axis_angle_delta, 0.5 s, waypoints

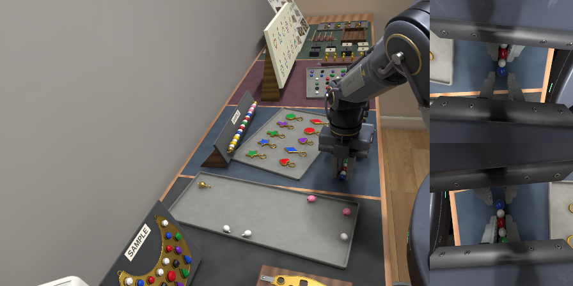R 350 -47 856, -2 57 -82, 100 4 0, 15. L 347 -3 870, 0 -2 -100, -100 -4 0, 23. Base. Camera 205 719 1440, 49 -69 -53, -85 -50 -14

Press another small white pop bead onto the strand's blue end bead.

right position: 0.0 0.0 0.0; rotation: -0.50 -0.86 -0.12 0.1; gripper: 0.0
left position: 2.0 4.4 2.0; rotation: 0.02 0.01 1.00 22.3; gripper: 2.0
base: 0.0 0.0 0.0
